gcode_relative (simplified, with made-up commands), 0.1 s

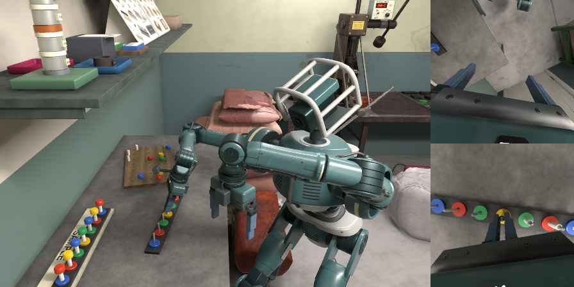R 409 -358 46, 29 -19 -94, -52 -86 1, 11. L 492 43 232, 0 0 -100, 0 100 0, 110. Base. Camera 1004 509 752, -64 -66 -40, -72 70 0

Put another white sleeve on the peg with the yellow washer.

T1 G91 G1 X-0.3 Y-0.3 Z3.0 A0.0 B0.0 C0.0 S25.7
